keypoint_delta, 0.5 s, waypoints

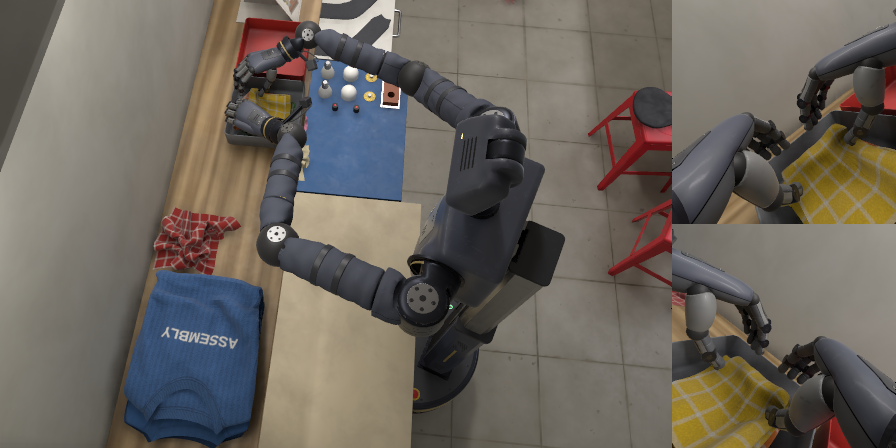R -218 1308 962, -41 85 -33, -84 -49 -24, 45, tips 15 17 124, 21 77 125, 4 77 125, -13 77 121, -27 78 109. L -228 1309 881, -33 85 41, 77 49 -41, 44, tips 15 -17 124, 21 -77 125, 4 -76 125, -12 -77 122, -28 -79 109. Base. Camera 1784, 1 92 39, 100 -1 0

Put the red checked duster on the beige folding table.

R500497502485496497489489498t500500500i500501500r500500500l500500500 L499496498491499504488488506t501500499i500500500m500500501r500499499l500500500 B499500500
